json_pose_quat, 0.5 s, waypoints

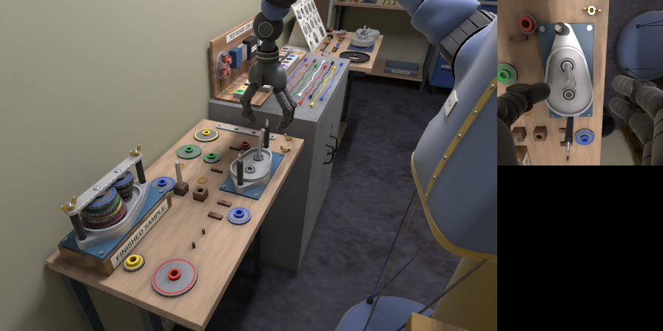R 584 -169 174, -2 1 -100, -96 29 2, 75, tips 0 -49 175, 15 49 177, -15 49 178. Base. Camera 468 725 656, 15 -80 -58, -98 -19 0
{"arm": {"position": [0.584, -0.169, 0.174], "rotation": [0.005, 0.597, -0.802, -0.010], "gripper": 0.075, "thumb": [0.000, -0.049, 0.175], "index": [0.015, 0.049, 0.177], "middle": [-0.015, 0.049, 0.178]}, "base": [0.000, 0.000, 0.000]}

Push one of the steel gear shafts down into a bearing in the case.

{"arm": {"position": [0.557, -0.160, 0.175], "rotation": [0.000, 0.597, -0.802, 0.001], "gripper": 0.077, "thumb": [0.000, -0.051, 0.177], "index": [0.015, 0.049, 0.178]}}
